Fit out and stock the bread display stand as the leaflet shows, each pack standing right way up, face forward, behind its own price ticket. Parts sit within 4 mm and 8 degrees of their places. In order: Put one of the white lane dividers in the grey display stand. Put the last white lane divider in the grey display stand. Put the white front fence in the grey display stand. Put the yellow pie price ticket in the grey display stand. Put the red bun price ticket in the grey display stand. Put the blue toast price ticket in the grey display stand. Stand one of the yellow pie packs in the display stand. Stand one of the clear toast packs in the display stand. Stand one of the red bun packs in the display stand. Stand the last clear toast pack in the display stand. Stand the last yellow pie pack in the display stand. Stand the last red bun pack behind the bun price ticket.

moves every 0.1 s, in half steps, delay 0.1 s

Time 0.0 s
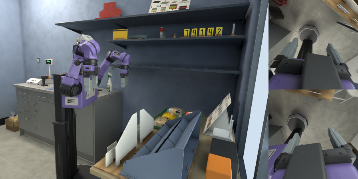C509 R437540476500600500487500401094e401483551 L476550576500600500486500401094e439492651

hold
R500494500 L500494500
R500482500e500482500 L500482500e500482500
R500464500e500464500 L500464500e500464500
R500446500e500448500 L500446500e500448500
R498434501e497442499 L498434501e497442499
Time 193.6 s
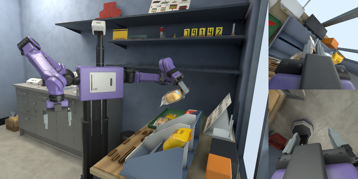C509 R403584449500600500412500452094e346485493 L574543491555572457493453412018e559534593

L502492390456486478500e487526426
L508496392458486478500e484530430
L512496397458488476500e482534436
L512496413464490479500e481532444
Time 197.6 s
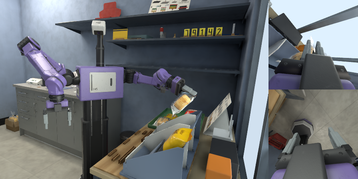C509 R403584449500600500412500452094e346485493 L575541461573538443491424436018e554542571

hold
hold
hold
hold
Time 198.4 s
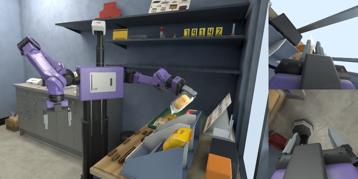C509 R403584449500600500412500452094e346485493 L575541461573538443491424436018e554542571

hold
hold
hold
hold
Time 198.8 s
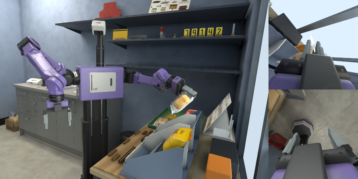C509 R403584449500600500412500452094e346485493 L575541461573538443491424436018e554542571

hold
hold
hold
hold
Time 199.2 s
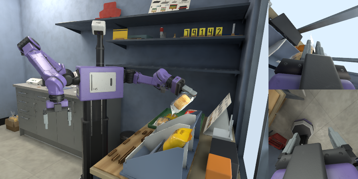C509 R403584449500600500412500452094e346485493 L575541461573538443491424436018e554542571

hold
hold
hold
hold
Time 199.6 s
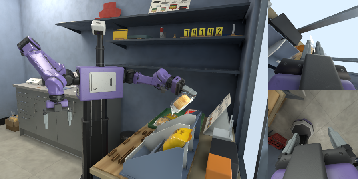C509 R403584449500600500412500452094e346485493 L575541461573538443491424436018e554542571

hold
hold
hold
hold
hold
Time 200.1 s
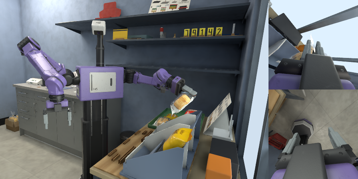C509 R403584449500600500412500452094e346485493 L575541461573538443491424436018e554542571

hold
hold
hold
hold
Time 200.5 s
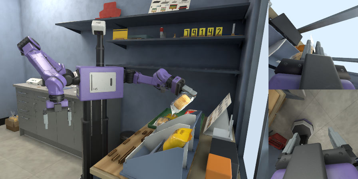C509 R403584449500600500412500452094e346485493 L575541461573538443491424436018e554542571

hold
hold
hold
hold
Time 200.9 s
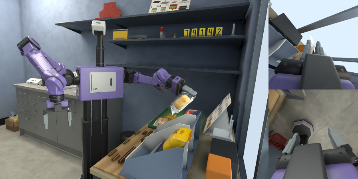C509 R403584449500600500412500452094e346485493 L575541461573538443491424436018e554542571

hold
hold
hold
hold
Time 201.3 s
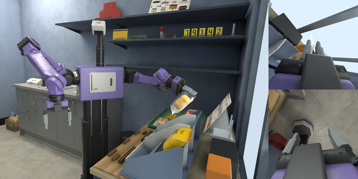C509 R403584449500600500412500452094e346485493 L575541461573538443491424436018e554542571

hold
hold
L500500500500500498500
L502506500503500492500
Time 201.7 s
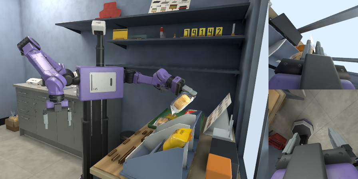C509 R403584449500600500412500452094e346485493 L575541461573538443491424436018e554542571

L504514498507500485500
L508530497512502477500
L511544495515502473500
L515562493512502479500
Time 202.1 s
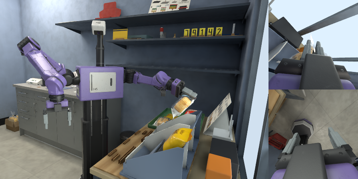C509 R403584449500600500412500452094e346485493 L576544461576534445484428433018e554542571

L517574494
L517576494503500494500
L515572493
L511562495
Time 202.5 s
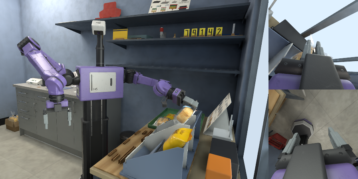C509 R403584449500600500412500452094e346485493 L579556460578531446478432430018e553545571

L511550495e496520502
L509542495
L508538497
L504526498
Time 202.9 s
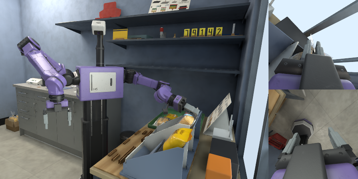C509 R403584449500600500412500452094e346485493 L581564459578530446478432430018e552548571

hold
L500504500
hold
hold
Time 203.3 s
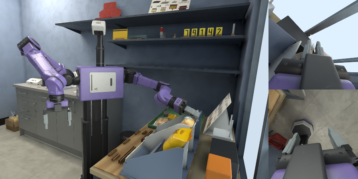C509 R403584449500600500412500452094e346485493 L581567459578530446478432430018e552549571

hold
hold
hold
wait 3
L500500500500500500526
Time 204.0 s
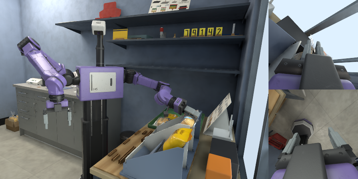C509 R403584449500600500412500452094e346485493 L581567459578530446478432430018e552549571

hold
hold
hold
L496498502
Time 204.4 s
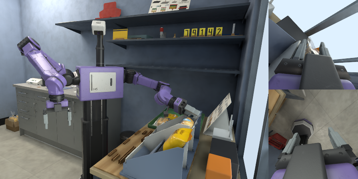C509 R403584449500600500412500452094e346485493 L581567459578530446478432430044e552549571

L481488514
L461476526
L444460539
L440446543
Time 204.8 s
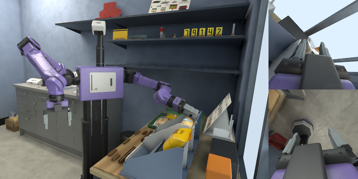C509 R403584449500600500412500452094e346485493 L579566460578530446478432430044e553549572

L458420536
L485404531504500504540e509476513
L516420546511498515540
L538454570519498528533
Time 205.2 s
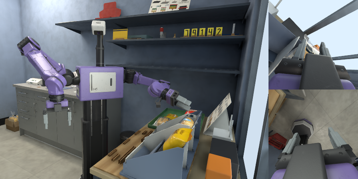C509 R402584449500600500412500452094e346485493 L571554466578531446478432430061e554546576

L550492593525498536500
L550514605526500543500
L550528611528498545500
L548532613528498545500
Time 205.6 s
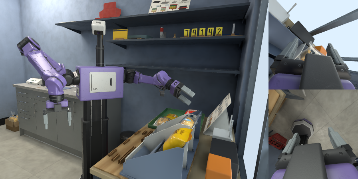C509 R403584449500600500412500452094e346485493 L578550479571550451490438422094e557541586

L546534611528498545500e504478581
L546534611528498545500e499486570
L546534613530498545500
L545536615530498545500
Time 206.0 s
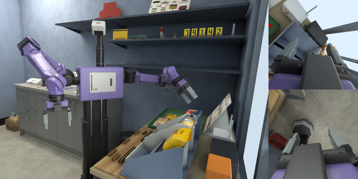C509 R402584449500600500412500452094e346485493 L586555497557573461504451413094e559537599

L545542617530498545500
L547550619528498545500
L547560619526498543500
L547572619526498541500
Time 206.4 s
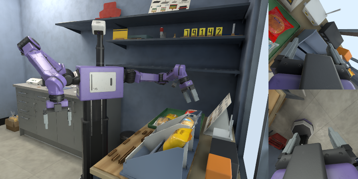C509 R403584449500600500412500453094e346485493 L593562516537590475515468406094e558535609

L544584613523498536500
L540596606521498532500
L539604598518498526500
L536610592514496521500
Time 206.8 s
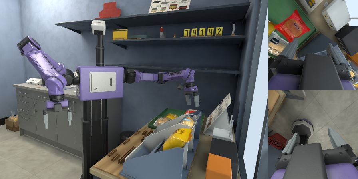C509 R403584449500600500412500452094e346485493 L601575534517598488520484403094e556534616

L534612586512496519500
L532610583512496517500
L529596571511498515500
L523576556509498511500
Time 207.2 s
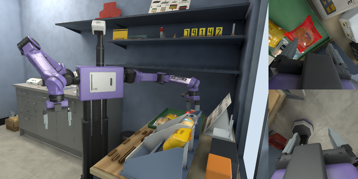C509 R403584449500600500412500452094e346485493 L607593548505600496523495403094e555534619

L513546533
L504522516
hold
L500502502
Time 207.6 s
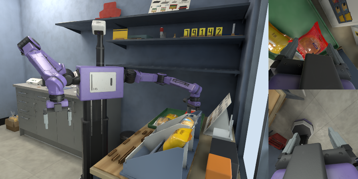C509 R403584449500600500412500452094e346485493 L610603555500600500524500403094e555536618

hold
hold
hold
hold
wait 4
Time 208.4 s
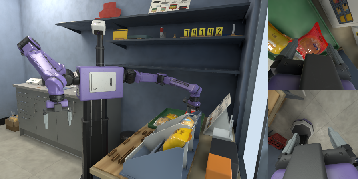C509 R403584449500600500412500452094e346485493 L610603556500600500524500403094e555536618

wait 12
L504526504500504500500
L509552509500508500500
L509576509e499524490
L507582507
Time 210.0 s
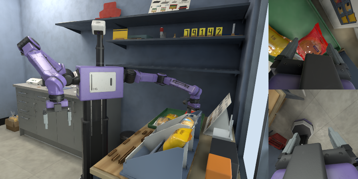C509 R402584449500600500412500452094e346485493 L611608556500600500522500402094e556536618

L504574504500502500500
L500558502
L500546502
L498540500
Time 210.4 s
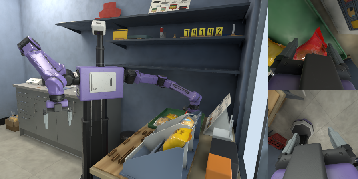C509 R403584449500600500412500452094e346485493 L611620557500600500521500402094e556540616

L500538500
L500536500
L500528500
hold
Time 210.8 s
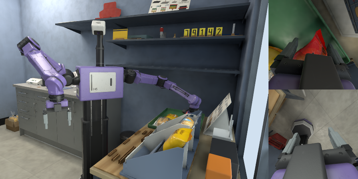C509 R402584449500600500412500452094e346485493 L611625557500600499521499402094e556542614

hold
L498508504502500500460
L500508504504502500460
L500508504504502500460
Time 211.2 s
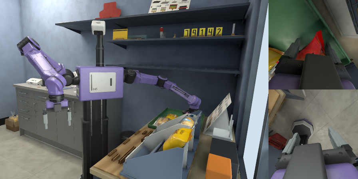C509 R402584449500600500412500452094e346485493 L611626556501600498521498402066e556543614

L500508504504502500490
L500504504502500500490
L500504504502500500490
L500504504502500500490
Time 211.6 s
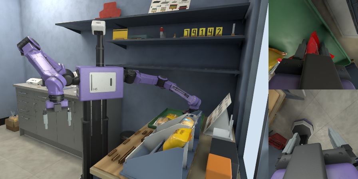C509 R402584449500600500412500453094e346485493 L611626557501600499521499402044e556543614

hold
hold
L500504502502500500490
L500506502502500500490
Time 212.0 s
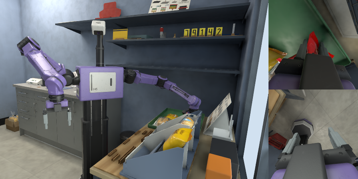C509 R402584449500600500412500453094e346485493 L611626557501600499521499402034e556543614

L500506504502500500490
L500506504504500500490
L500504504504502500490
L500504504502502500490
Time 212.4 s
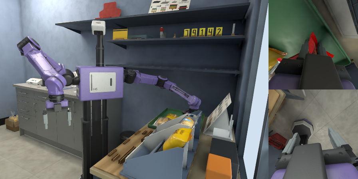C509 R402584449500600500412500452094e346485493 L611626557501600499521499402027e556543614

L500504504502502500490
L500506504502500500490
L500506504502500500490
L500506504502500500490
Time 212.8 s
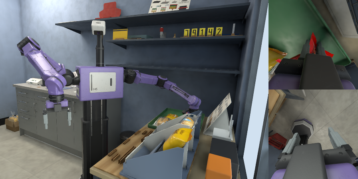C509 R402584449500600500412500452094e346485493 L611626557501600499521499402022e556543614

L500506504502500500490
L500506504504500500490
L500506504504500500490
L500506504504502500490
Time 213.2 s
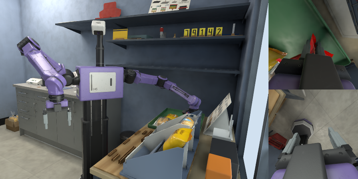C509 R402584449500600500412500452094e346485493 L611626557501600499521499402020e556543614

L500506502502502500490
L500506502502502500490
L500506502502500500490
hold
hold
